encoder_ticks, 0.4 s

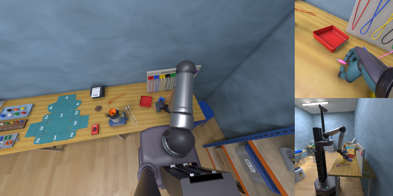R joints 17 77 -1 117 -38 -51 18, 414 13 -5, -3 32 -95, 100 9 0, 9, tips 19 30 106, 18 64 107, 7 44 74, -10 40 66, -21 39 60. Torso joints 791. Base. Camera 9 147 901, 51 -5 -86, -10 -99 0
2239,2919,2040,3376,1619,1463,2256,9,19,30,106,18,64,107,7,44,74,-10,40,66,-21,39,60,791,0,0,2048

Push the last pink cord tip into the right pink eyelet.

2243,2925,2037,3370,1614,1463,2256,3,17,34,107,18,57,108,7,44,75,-10,41,66,-21,39,59,790,0,0,2048
